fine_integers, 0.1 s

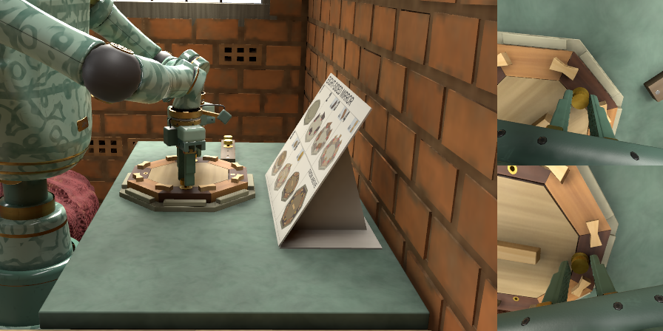R 394 -47 880, 0 0 -100, 53 -85 0, 31. L 365 153 878, 0 0 -100, 70 71 0, 24. Base. Camera 650 -1239 1284, -10 95 -29, 99 11 2
39363,-4741,88047,30169,8653,-50,3081,36488,15346,87846,-11965,-29039,-5,2391,0,0,0

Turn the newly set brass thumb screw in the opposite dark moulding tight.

39316,-4732,88005,28059,14229,14,3081,36425,15360,87904,-18804,-25155,-1,1609,-1,-4,-1
